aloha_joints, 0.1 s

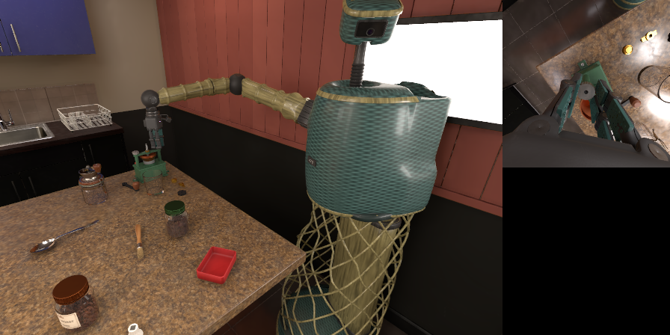R joints 117 65 59 85 102 85 -142, 772 -577 169, 0 0 -100, 36 93 0, 27. Torso joints 806. Base. Camera 730 838 637, -29 -86 -41, -95 32 0
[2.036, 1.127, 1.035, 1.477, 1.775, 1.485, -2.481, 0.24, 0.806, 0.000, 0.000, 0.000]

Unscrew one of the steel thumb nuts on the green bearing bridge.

[2.028, 1.130, 1.046, 1.477, 1.774, 1.482, -2.822, 0.00, 0.806, 0.000, 0.000, 0.000]
